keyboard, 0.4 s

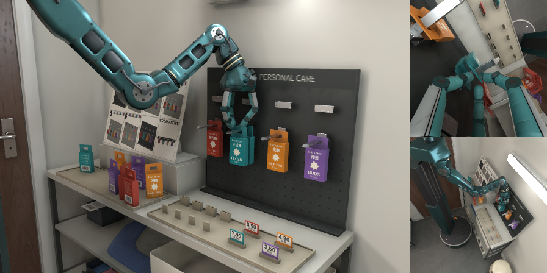R 86 170 967, -5 100 -4, -98 -4 22, 21, tips 0 -21 153, 16 9 152, -15 9 152. Base. Camera 427, 0 21 98, 100 0 0

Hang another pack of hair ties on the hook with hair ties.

> a16 r23 s11 k2 q1 l3 z2 thumb 0 1 0 index 2 1 1 middle -2 1 1
